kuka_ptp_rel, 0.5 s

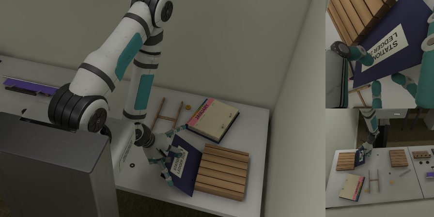R joints 17 60 143 -154 57 56, 336 -181 78, 34 -50 -80, 16 87 -47, 42, tips 0 -30 133, 112 -36 130, 17 24 133, -21 18 129, -113 -37 129. Torso joints 836. Base. Camera -487 -351 1135, 70 18 -69, 27 -96 2

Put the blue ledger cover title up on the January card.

PTP_REL {A1 -2.11, A2 3.53, A3 0.13, A4 1.22, A5 9.35, A6 -7.76}
GRIP(43.6)
SET_index({index_x 1.5, index_y -0.8, index_z -1.5})
SET_ring({ring_x 1.9, ring_y 5.8, ring_z 3.7})
